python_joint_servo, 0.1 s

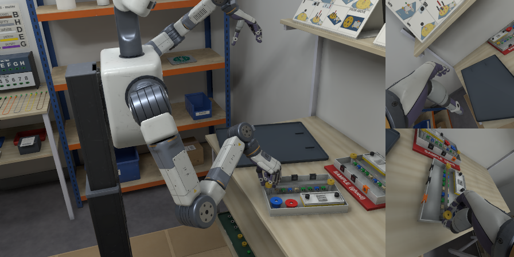R joints 13 16 -37 116 -15 -105 66, 467 -149 51, -1 -1 -100, 83 -56 -1, 14, tips 17 26 124, 15 65 125, 6 45 69, -10 42 62, -21 40 56. L joints 96 57 -58 103 75 -98 40, 551 297 464, 0 0 -100, -100 0 0, 96, tips 15 12 123, 21 -106 124, 4 -106 125, -13 -107 122, -28 -104 102. Torso joints 765. Base. Camera -8 -1138 814, 19 88 -44, 97 -23 -6
right.servo_j([0.228, 0.280, -0.649, 2.023, -0.257, -1.825, 1.150])
right.gripper.move(0.014)
right.move_thumb(0.017, 0.026, 0.124)
right.move_index(0.015, 0.065, 0.125)
right.move_middle(0.006, 0.045, 0.069)
right.move_ring(-0.010, 0.042, 0.062)
right.move_little(-0.021, 0.040, 0.056)
left.servo_j([1.669, 1.000, -1.019, 1.798, 1.309, -1.707, 0.701])
left.gripper.move(0.096)
left.move_thumb(0.015, 0.012, 0.123)
left.move_index(0.021, -0.106, 0.124)
left.move_middle(0.004, -0.106, 0.125)
left.move_ring(-0.013, -0.107, 0.122)
left.move_little(-0.028, -0.104, 0.102)
torso.move(0.765)
base.move(0.000, 0.000, 0.000)

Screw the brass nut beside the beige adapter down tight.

right.gripper.move(0.015)
right.move_thumb(0.007, 0.027, 0.124)
right.move_index(0.025, 0.065, 0.125)
right.move_little(-0.021, 0.041, 0.056)
